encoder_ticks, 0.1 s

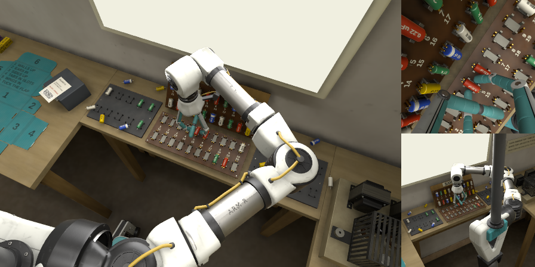R joints 91 47 -82 101 -98 98 58, 541 -193 26, 2 -10 -99, -99 10 -3, 48, tips 0 53 154, 17 9 200, -16 9 200. Torso joints 247. Base. Camera 95 -335 873, 45 13 -88, 24 -97 -2
3088,2585,1115,3192,927,3166,2710,48,0,53,154,17,9,200,-16,9,200,247,0,0,2048

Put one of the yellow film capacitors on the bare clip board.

3091,2585,1117,3192,929,3168,2710,49,0,53,154,17,9,199,-17,10,200,248,0,0,2048
